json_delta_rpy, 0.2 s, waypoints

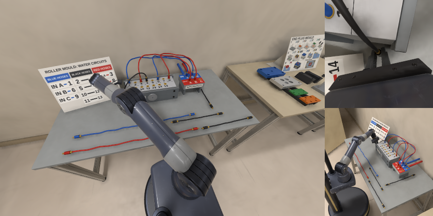R 640 312 846, 21 -40 -89, -91 -41 -3, 15. Base. Head -11 50. Camera 17 140 1425, 62 -13 -77, -20 -98 0

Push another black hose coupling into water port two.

{"arm": {"position": {"x": -0.5, "y": 1.2, "z": 17.3}, "rotation": {"roll": 0.0, "pitch": 0.0, "yaw": 0.5}, "grip": 0.00}}
